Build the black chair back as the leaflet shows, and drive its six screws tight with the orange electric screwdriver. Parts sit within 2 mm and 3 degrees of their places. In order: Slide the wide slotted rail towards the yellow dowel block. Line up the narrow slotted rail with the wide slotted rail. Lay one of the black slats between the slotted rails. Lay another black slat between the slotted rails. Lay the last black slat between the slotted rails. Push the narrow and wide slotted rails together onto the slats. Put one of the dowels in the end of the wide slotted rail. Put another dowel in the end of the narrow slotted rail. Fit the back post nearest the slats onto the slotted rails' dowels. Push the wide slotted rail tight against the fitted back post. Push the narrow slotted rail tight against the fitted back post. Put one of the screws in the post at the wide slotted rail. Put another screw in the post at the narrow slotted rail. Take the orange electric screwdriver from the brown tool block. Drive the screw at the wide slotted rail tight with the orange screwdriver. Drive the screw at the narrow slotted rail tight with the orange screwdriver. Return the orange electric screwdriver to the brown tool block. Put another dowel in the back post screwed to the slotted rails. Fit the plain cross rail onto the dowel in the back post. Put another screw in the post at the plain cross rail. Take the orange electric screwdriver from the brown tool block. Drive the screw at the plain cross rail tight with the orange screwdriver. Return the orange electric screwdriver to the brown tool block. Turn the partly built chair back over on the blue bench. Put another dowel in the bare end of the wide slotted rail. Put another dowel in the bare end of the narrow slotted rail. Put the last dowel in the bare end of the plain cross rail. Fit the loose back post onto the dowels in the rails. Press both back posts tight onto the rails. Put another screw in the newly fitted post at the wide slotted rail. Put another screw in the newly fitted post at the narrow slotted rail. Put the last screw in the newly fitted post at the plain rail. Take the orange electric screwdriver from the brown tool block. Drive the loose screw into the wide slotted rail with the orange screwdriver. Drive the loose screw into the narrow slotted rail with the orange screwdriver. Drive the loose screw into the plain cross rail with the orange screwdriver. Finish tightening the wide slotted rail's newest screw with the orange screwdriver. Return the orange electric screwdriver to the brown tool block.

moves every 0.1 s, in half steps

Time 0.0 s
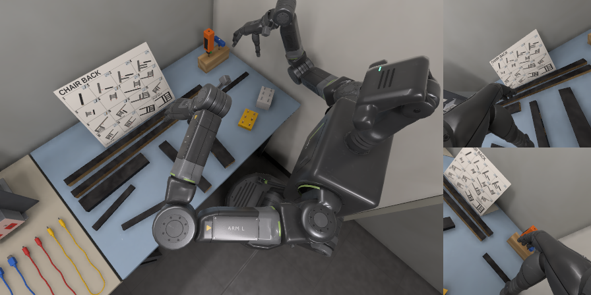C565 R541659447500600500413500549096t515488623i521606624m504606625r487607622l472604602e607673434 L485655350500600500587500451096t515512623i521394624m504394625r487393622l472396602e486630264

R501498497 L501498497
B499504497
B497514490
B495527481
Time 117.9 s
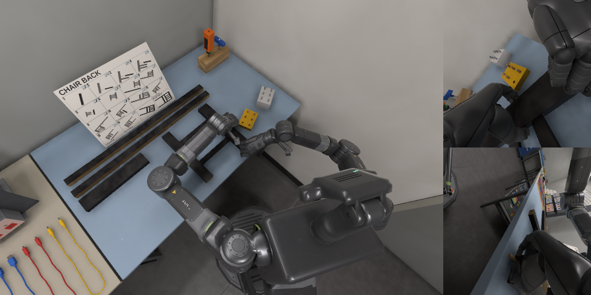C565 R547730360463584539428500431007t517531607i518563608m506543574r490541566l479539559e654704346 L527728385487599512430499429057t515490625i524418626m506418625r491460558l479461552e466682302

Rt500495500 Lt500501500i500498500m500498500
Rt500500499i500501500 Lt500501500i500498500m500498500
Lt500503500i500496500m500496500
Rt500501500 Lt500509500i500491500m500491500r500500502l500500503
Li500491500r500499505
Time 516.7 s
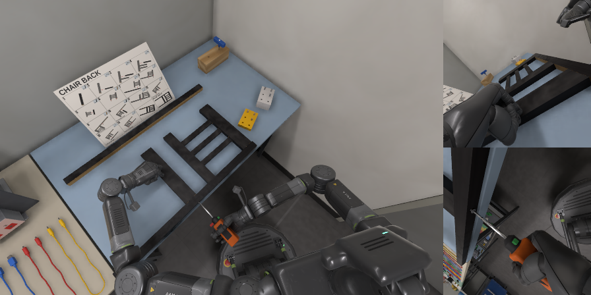C565 R511730263423502437491599514000t513538621i519558623m505545620r488553621l470557608e623708317 L452724322531593521436537432000t521456580i517449625m506457575r490460566l478461560e453687231

R491496516
hold
hold
R493494514
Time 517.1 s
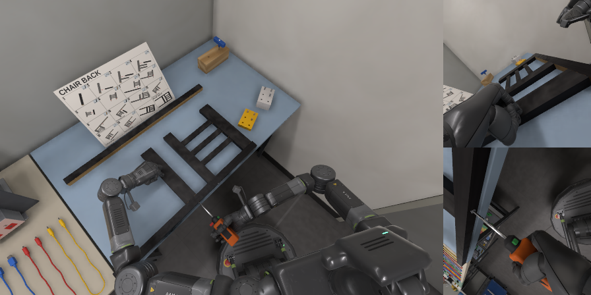C565 R511730264423502437491599514000t513538620i519558623m505545620r488553621l470557608e623707317 L452724322531593521436537432000t521456580i517449625m506457575r490460566l478461560e453687231

hold
R493494514t501528487i501483494l504495498
Li500499500
R492496512
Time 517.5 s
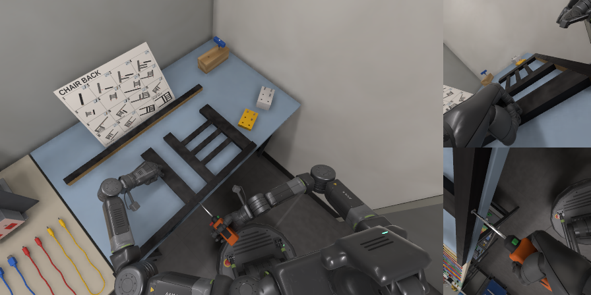C565 R511730264423502437492599514000t513538620i519558623m505545620r488553621l471556608e623707317 L452724322531593521436537432000t521456580i517449625m506457575r490460566l478461560e453687231

R490494513
Rm500496498
R492492512t507533482i500481492m500498499l502501501
hold
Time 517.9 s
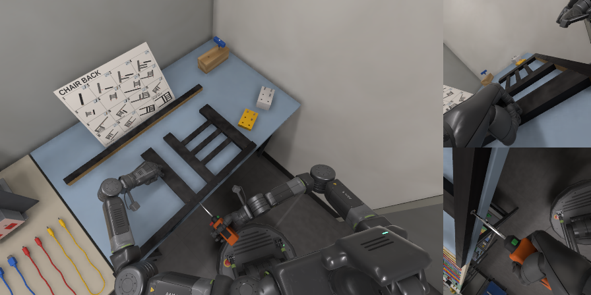C565 R511730264422504437493599515000t513539620i519557622m505545620r488553621l471557608e622707317 L452724322531593521436537432000t521456580i517449625m506457575r490460566l478461560e453687231

hold
hold
R492496512
Rt506531483i503483494l502497499
hold
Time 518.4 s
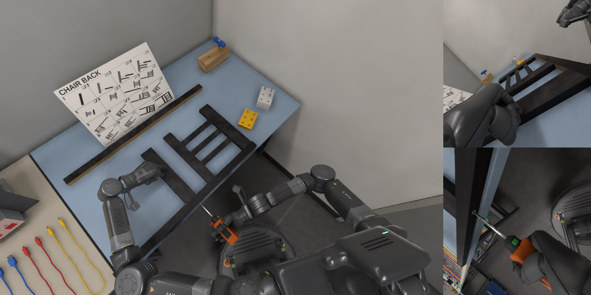C565 R511730264422503437492599515000t514540620i518557622m505546620r488553621l471559609e623707317 L452724322531593521436537432000t521456580i517449625m506457575r490460566l478461560e453687231

Ri502482494l502499500
hold
hold
R489488515501496508500 L508552499
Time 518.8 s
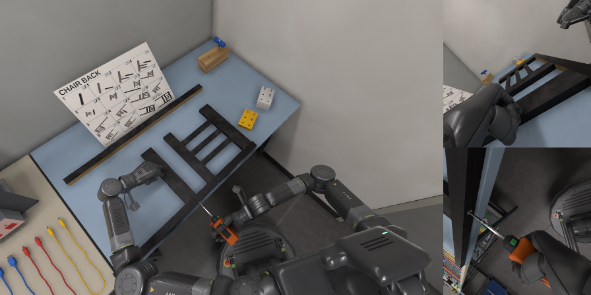C565 R511731264422503437493599513000t516540620i524557622m505546620r488553621l474561609e623708317 L452724322531593521436537432000t521456580i517449625m506457575r490460566l478461560e453687231

R491490514506496504500 L503552503
R492490512509496501500 L502552506
R496492510511496500500
R497494508513498499500 L503552501
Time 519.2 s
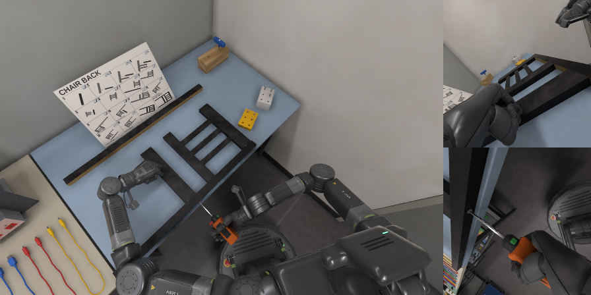C565 R511731264423508437497599516000t517540620i525557622m505545620r488554621l475561609e621706318 L452724323532593520436537433000t521456580i517450625m506457575r490460566l478461560e453687232

R500496504516498496500 Li500499500
R506496498 L502544499
R513494490510498503500 L501532497
R519496484 L503518497i500499500
